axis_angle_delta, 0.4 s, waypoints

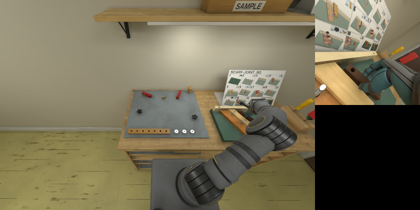R 451 -475 941, 2 -2 -100, 44 -90 3, 16, tips 12 24 105, 21 52 106, 5 53 106. Base. Head 0 49. Camera 18 157 1545, 66 0 -75, 0 -100 0

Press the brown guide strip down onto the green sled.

position: 0.5 -1.1 1.0; rotation: -0.28 -0.93 -0.24 0.1; gripper: 0.1; thumb: 0.3 1.6 -0.4; index: -0.2 -1.1 -0.4; middle: 0.0 -0.5 -0.2
base: 0.0 0.0 0.0
